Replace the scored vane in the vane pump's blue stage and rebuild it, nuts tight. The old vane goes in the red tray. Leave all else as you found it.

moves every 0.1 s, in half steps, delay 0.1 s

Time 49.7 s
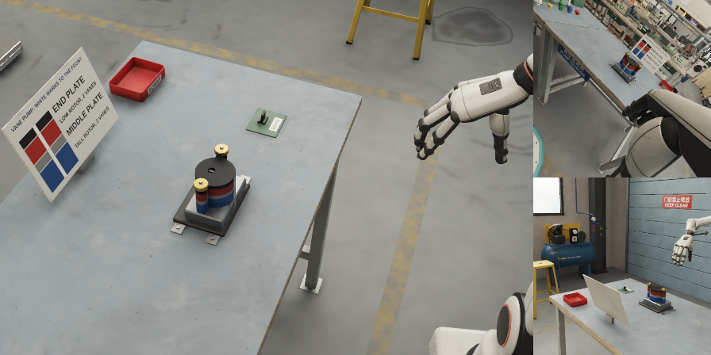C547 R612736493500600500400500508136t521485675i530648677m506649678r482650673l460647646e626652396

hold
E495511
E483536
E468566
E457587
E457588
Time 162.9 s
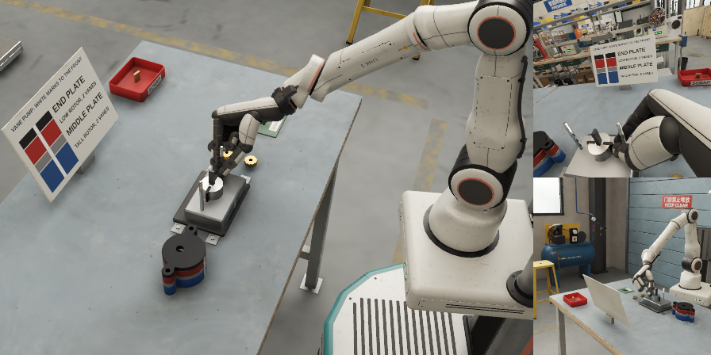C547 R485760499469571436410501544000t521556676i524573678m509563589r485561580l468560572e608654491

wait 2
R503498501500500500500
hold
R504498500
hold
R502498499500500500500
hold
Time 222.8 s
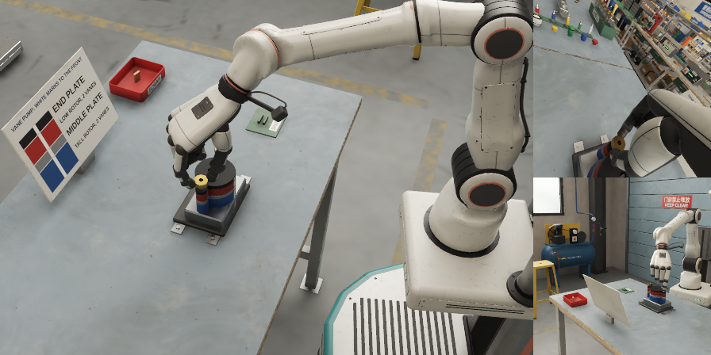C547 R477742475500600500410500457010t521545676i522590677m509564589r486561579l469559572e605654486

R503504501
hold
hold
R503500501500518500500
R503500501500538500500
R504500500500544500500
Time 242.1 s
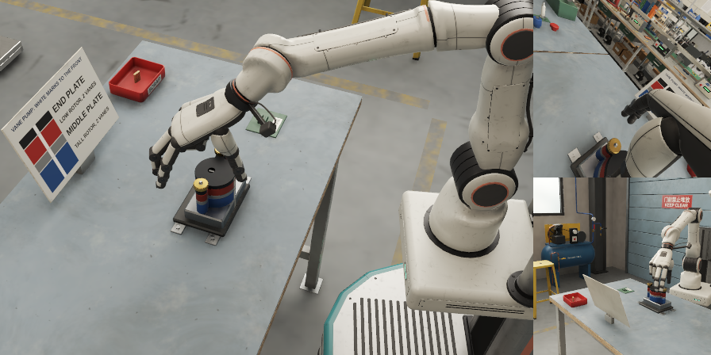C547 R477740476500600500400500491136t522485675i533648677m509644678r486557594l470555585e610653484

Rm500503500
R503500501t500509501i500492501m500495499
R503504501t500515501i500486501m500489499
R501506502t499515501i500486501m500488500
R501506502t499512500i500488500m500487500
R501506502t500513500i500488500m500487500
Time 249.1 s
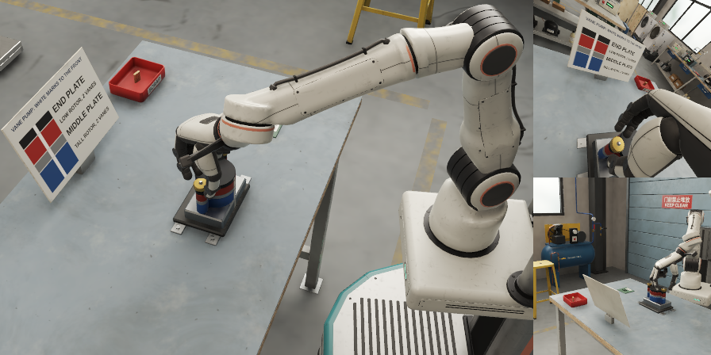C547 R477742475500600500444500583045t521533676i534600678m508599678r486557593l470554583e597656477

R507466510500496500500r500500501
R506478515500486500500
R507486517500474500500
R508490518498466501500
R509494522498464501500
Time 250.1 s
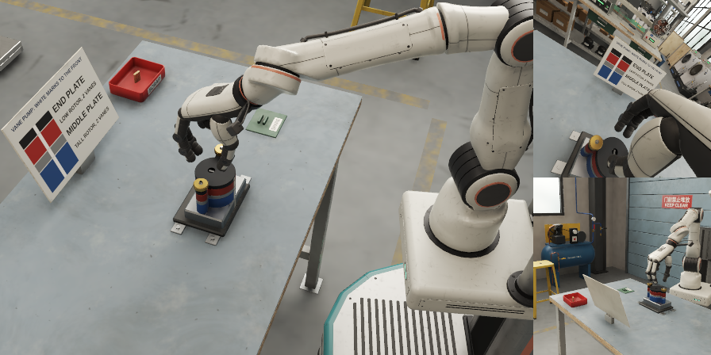C547 R480735484500600500411500546045t521533676i534600678m508599678r486557594l470555584e613653483

R511498526500462500500
R511498526498462501500
R510498524499464503500
R509498527498462501500
R509500527500462500500
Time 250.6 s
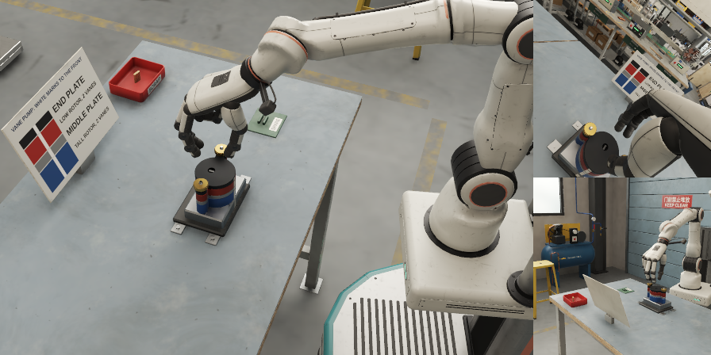C547 R482735491500600500401500512045t521533676i534600678m508599678r486557594l470555584e617652484

R509498527500462500500
R510500524498462501500
R510500524498464501500
R509502522500464500500
R509502520500464500500
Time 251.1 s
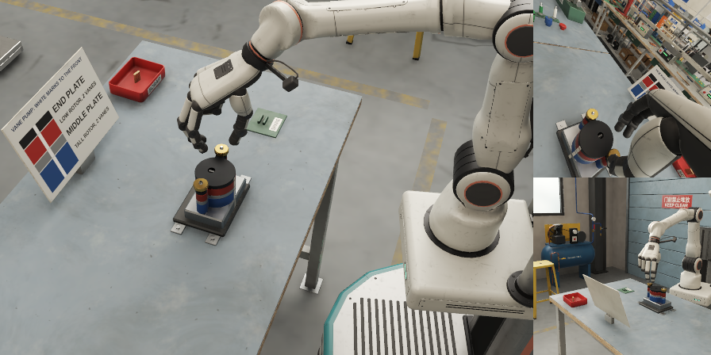C547 R484735498499600500403500476045t521533676i534600678m508599678r486557594l470555584e615652486

R506506515499468498500
R505512513499478498500
R505526511
R504532509500498500500
R502536506
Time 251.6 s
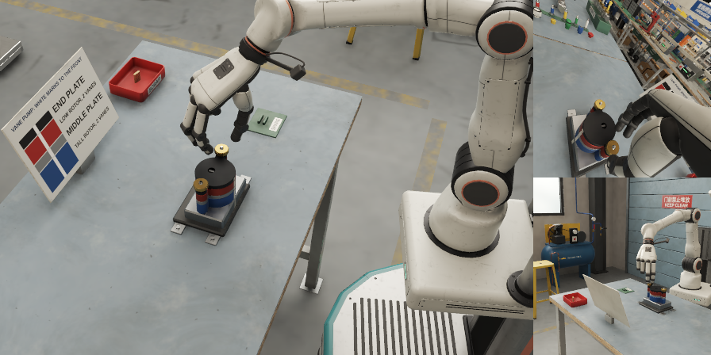C547 R486739501500600500410500457045t521533676i534600678m508599678r486557594l470555584e610653488

R503528501
hold
hold
hold
Rt500505500i500494500m501494500
Rt500511500i500489500m501488500
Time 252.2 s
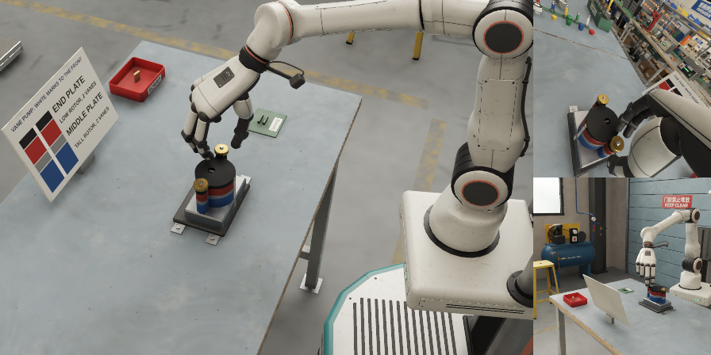C547 R486744502500600500410500457045t521533676i534600678m508599678r486557594l470555584e608653489

Rt500511500i500488500m500488500
Rt500510500i500488500m500489500
Rt500498500i500495500m500495500
Rt501506498i499497499m500496498r500500499
Rt502522493i498491496m499490495r500501496l501501497
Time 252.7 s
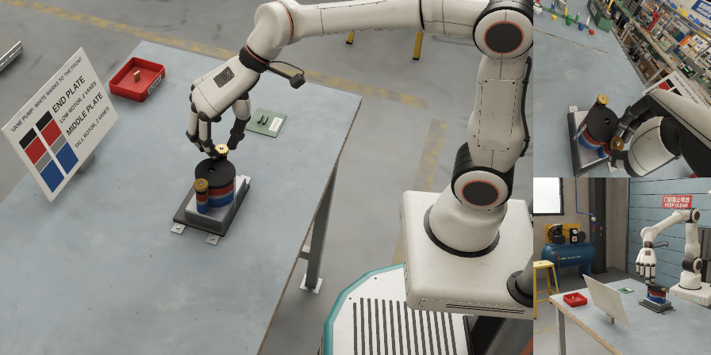C547 R486744502500600500410500457022t521542677i534586679m509586679r486557594l470555584e608653489

R503500501t504536487i497484494m499484492r500500496l501501496
Rt504538485i497483493m499483491r500500496
Rt504538485i497481493m499482491r500500496l501501496
Rr500500496
Rr500501496l501501497
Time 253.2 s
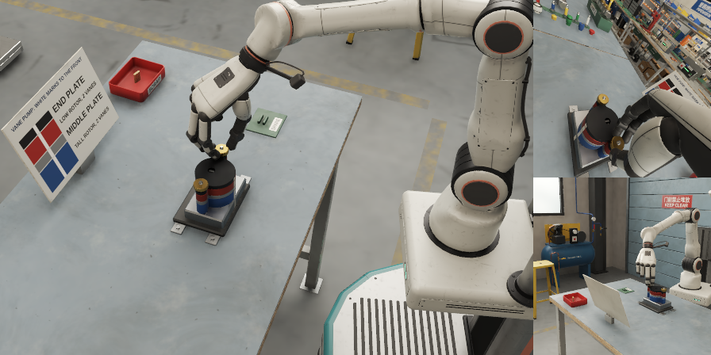C547 R486744502500600500410500457019t522545676i534585678m509585677r486557588l470557580e608653489

Rr499501496l500501497
R502498499500510500500
R502498499500528500500r499501496l500501497
R502500499500540500500
R502500499500544500500r500502497l500501497
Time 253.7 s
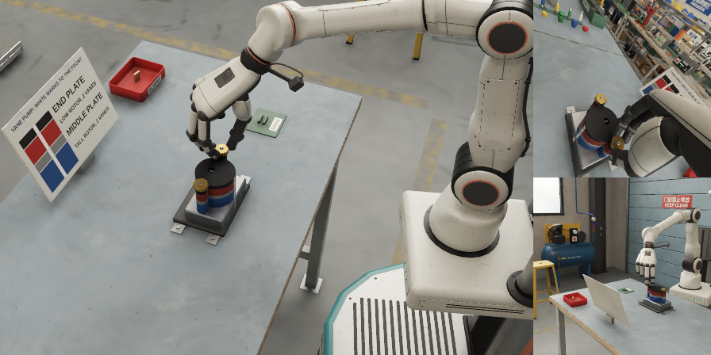C547 R486744502500600500406500466018t521545676i535585677m509585677r486558583l469558575e610653488

R502500499500544500500
R500500500503544501500
R500502500503544501500t511536486m499482492r499502499
R501500502502544499500
R501500502500544500500t514536486m499481492
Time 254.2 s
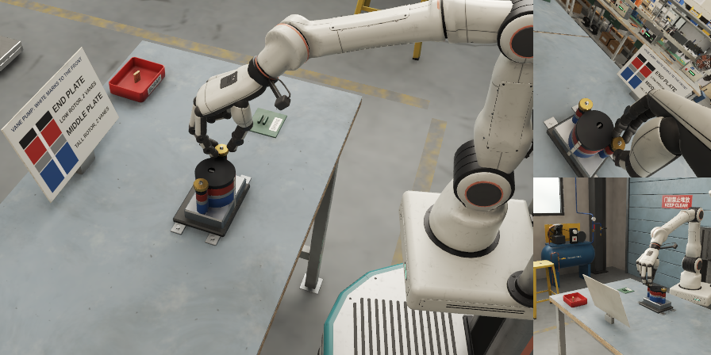C547 R486744501500600500400500506016t515547675i535582677m509585677r486560580l469559572e617652485

R501502502500544500500
R501500502502532499500t515536486
R501500502502516499500
Rt516537486i495484494m498481491
hold
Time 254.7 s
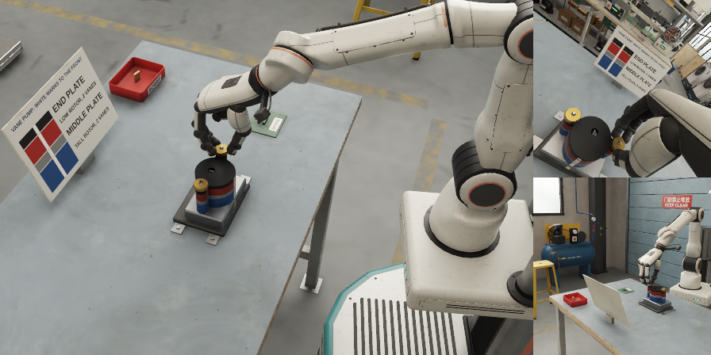C547 R486744501500600500407500536016t516546675i535582677m510585678r485561579l469560572e618652484

hold
R500500504499512498500
R500500504499530498500
R501500502500542500500
R501500502500546500500t514537485i495483493
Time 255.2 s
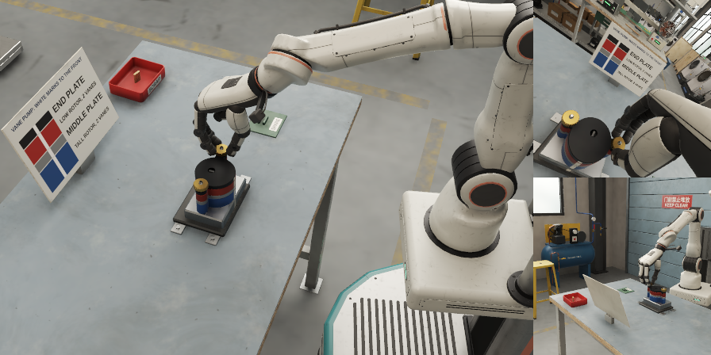C547 R486744501500600500410500545016t519546676i535583677m508585677r485561579l469560572e618652484

R499500503500536500500
hold
R502500504
hold
R501498502500500500500
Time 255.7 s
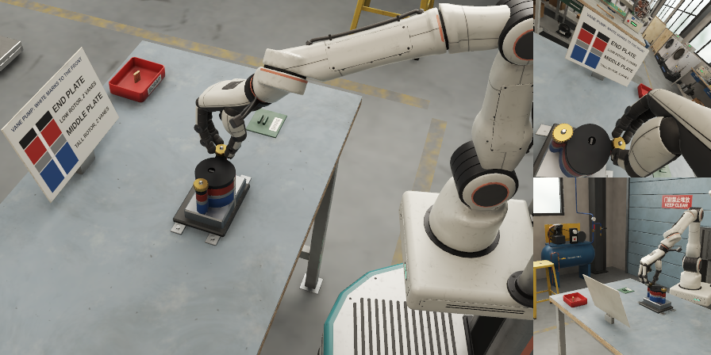C547 R486744501499600500423499563016t519546676i534583677m508585677r485561579l469560572e615652484

hold
hold
Rt515537485
hold
R501498502500500500500
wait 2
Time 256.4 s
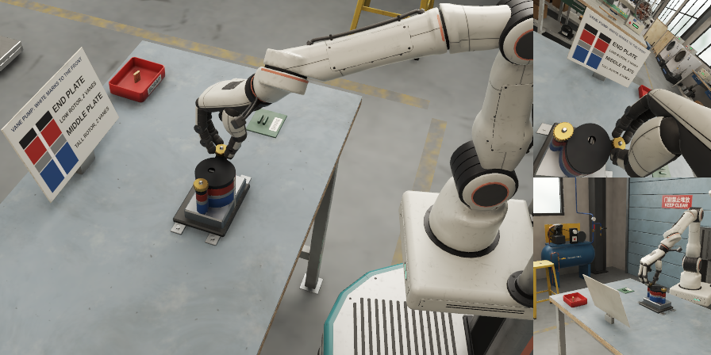C547 R486744501499600501421499562016t520546676i534583677m508585677r485561579l469560572e615652484

hold
Rt509525492i497489496m500487495r501500500l499500500
Rt502506499i499497499m500497499
Rt500499500i500501500m500501500
Rt500499500i500502500m500501500
R503500501t501499500i500502500m500502500r499500500l501500500
Rt501499500i500502500m500502500
Rt501495500i500508500m500507500r499499502l502498503
Rt501488500i500515500m500513500r500496505l501498504
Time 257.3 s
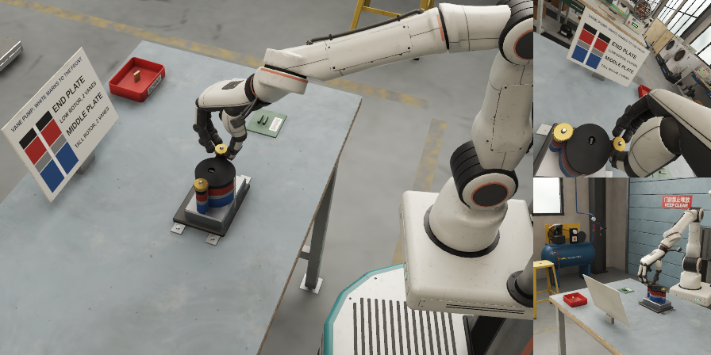C547 R486744501499600501422499562024t520542676i535587677m508588678r486561579l468559572e615652484

Rt501489500i499515500m501513500r500497509l501497508
Ri499508501m501508500r500499505l501499505
Rt500498500r500500503
Rr500500503l501500502
R501494502500502500500
R501478502499504498500r500500503l500500502
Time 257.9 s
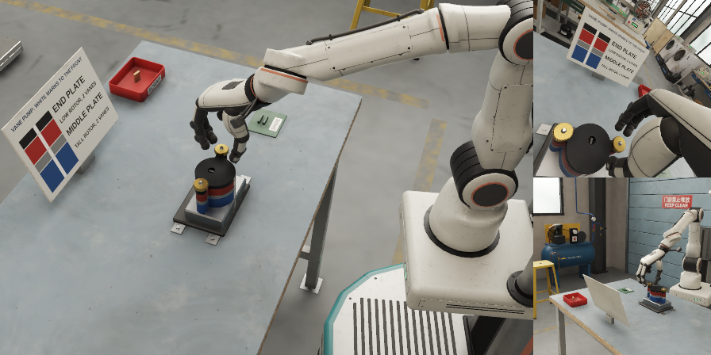C547 R486744501499600501422499563050t521530676i534602678m509602678r486558588l469556580e615652484

R503460503497504499500t500497500i500504500m500503500r500500503l500500502
R509448507t500491500i500509500m500509500r500500503l500500503
R517446514500498500500t500486500i500514500m500514500l501500502
R529456522502488499500t500484500i500516500m500516500l501499501
R544466531500480500500t500484500i500516500m500516500l501499501
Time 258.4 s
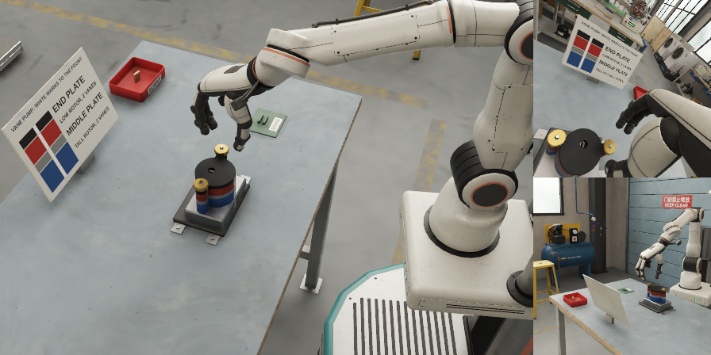C547 R487734502500600500423500564068t521522677i534611679m509612678r486558593l469556584e619652484

R560472544500474500500
R572474552500470500500
R573476554500470500500
R566480548500474500500
R551482539499480498500
